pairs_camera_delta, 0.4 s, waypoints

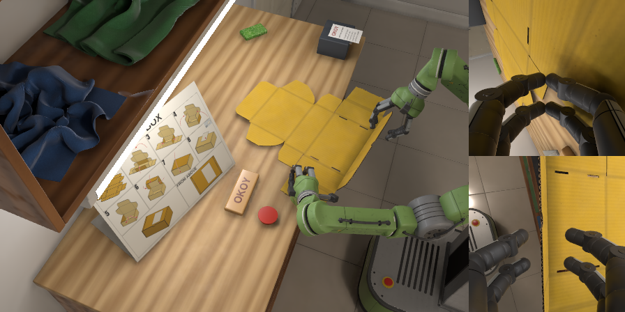R 447 -83 1344, -42 64 64, -79 -61 9, 38, tips 18 -26 147, 18 28 146, -18 28 147, -18 -28 147. L 192 57 1335, -3 -39 92, -19 91 38, 0, tips 18 5 145, 18 -9 146, -18 -8 146, -18 5 146. Base. Camera 1999, 0 -59 -81

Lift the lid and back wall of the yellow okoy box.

R: position x=-16 y=+23 z=+48 rotation rx=-0.5 ry=+0.6 rz=-0.4 grip=-12 thumb thumb_x=+0 thumb_y=+3 thumb_z=-1 index index_x=+0 index_y=-5 index_z=+0 middle middle_x=+0 middle_y=-5 middle_z=+0 ring ring_x=+0 ring_y=+5 ring_z=+0 | L: position x=-7 y=-19 z=-35 rotation rx=+1.9 ry=+2.7 rz=-8.2 grip=+32 thumb thumb_x=+0 thumb_y=+19 thumb_z=+1 index index_x=+0 index_y=-15 index_z=+1 middle middle_x=+0 middle_y=-15 middle_z=+1 ring ring_x=+0 ring_y=+18 ring_z=+1 | base forward=+0 left=+0 turn_left=+0.0
